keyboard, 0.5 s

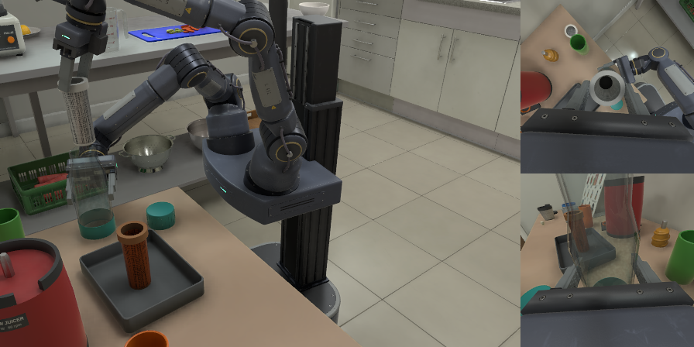R -383 554 899, 23 21 -95, -97 0 -23, 79. L -372 282 902, -36 93 7, 19 0 98, 56. Base. Camera 659, 0 48 88, 100 -1 0

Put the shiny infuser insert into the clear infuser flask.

R> x10 L> a8 f10 w6 e1 x7
